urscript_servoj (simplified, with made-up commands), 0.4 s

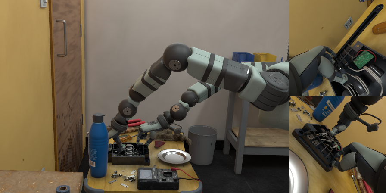R joints 88 -19 60 60 18 21 -58, 525 266 29, 22 23 -95, 64 70 32, 5, tips 13 27 103, 13 52 106, 6 38 53, -9 36 46. L joints 118 33 14 82 29 -4 -1, 568 394 24, -12 -16 -98, -78 -59 19, 30, tips 13 -10 91, 13 -68 91, 6 -36 62, -9 -34 56. Torso joints 550. Camera -260 1230 566, 61 -75 -26, -77 -63 3
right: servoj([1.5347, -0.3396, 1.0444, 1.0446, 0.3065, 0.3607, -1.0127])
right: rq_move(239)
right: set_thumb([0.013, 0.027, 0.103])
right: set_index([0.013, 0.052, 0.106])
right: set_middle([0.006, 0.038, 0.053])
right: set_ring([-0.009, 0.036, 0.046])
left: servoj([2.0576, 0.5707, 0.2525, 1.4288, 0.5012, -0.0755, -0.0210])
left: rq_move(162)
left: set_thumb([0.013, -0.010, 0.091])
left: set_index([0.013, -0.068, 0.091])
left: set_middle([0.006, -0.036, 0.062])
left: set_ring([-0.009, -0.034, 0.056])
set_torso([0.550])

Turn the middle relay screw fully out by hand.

right: servoj([1.5200, -0.3449, 1.0315, 1.0332, 0.2975, 0.3561, -1.0211])
right: rq_move(255)
right: set_thumb([0.013, 0.056, 0.089])
right: set_index([0.021, 0.016, 0.083])
right: set_middle([0.005, 0.038, 0.053])
left: servoj([2.0900, 0.5945, 0.2355, 1.4673, 0.5017, -0.0635, -0.0328])
left: rq_move(164)
left: set_thumb([0.013, -0.010, 0.090])
left: set_index([0.013, -0.068, 0.092])
left: set_middle([0.006, -0.036, 0.063])
